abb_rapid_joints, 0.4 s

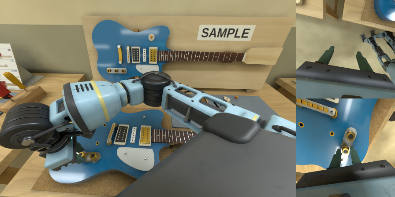R joints 111 -4 -85 90 -97 96 8, 406 107 911, 0 0 -100, -100 9 0, 28. L joints 127 85 -77 126 104 -107 8, 354 400 1031, 0 0 -100, -59 -81 0, 70. Torso joints 396. Base. Head -32 45. Camera 187 -43 1303, 60 -37 -71, -53 -85 0
T_ROB_R: MoveAbsJ [110.8,-3.8,-84.6,90.0,-96.6,95.9,8.2], vmax, fine, tool0;
T_ROB_R: g_MoveTo 27.9;
T_ROB_L: MoveAbsJ [126.8,84.5,-77.4,126.3,103.9,-107.1,7.6], vmax, fine, tool0;
T_ROB_L: g_MoveTo 69.5;
Set_torso [396.4];
Set_base [0.0,0.0,0.0];
Set_head [-31.9,45.0];

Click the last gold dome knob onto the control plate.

T_ROB_R: MoveAbsJ [114.6,-2.0,-80.7,92.5,-92.6,99.5,8.6], vmax, fine, tool0;
T_ROB_R: g_MoveTo 31.9;
T_ROB_L: MoveAbsJ [126.8,84.5,-77.4,126.3,103.9,-107.1,7.7], vmax, fine, tool0;
T_ROB_L: g_MoveTo 69.1;
Set_head [-31.8,45.0];
